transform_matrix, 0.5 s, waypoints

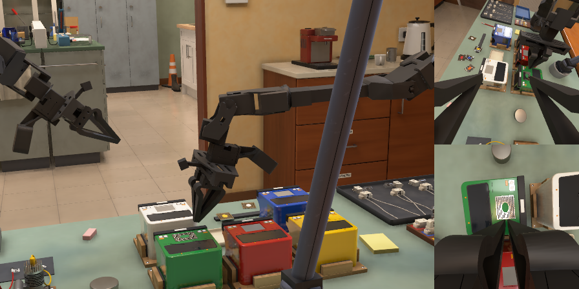R 239 72 119, 3 27 -96, 100 -9 1, 3. L 351 202 250, -8 -75 -66, -99 0 13, 66. Camera -676 387 494, 91 -35 -25, -36 -93 -2
right matrix: 0.080 0.996 0.029 0.239 0.960 -0.085 0.268 0.072 0.269 0.007 -0.963 0.119; gripper: 0.003
left matrix: 0.103 -0.991 -0.084 0.351 -0.662 -0.005 -0.750 0.202 0.743 0.133 -0.656 0.250; gripper: 0.066

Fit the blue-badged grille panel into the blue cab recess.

right matrix: 0.116 0.992 0.040 0.273 0.944 -0.122 0.306 0.056 0.309 0.002 -0.951 0.133; gripper: 0.043
left matrix: 0.103 -0.991 -0.084 0.351 -0.662 -0.005 -0.750 0.203 0.743 0.133 -0.656 0.250
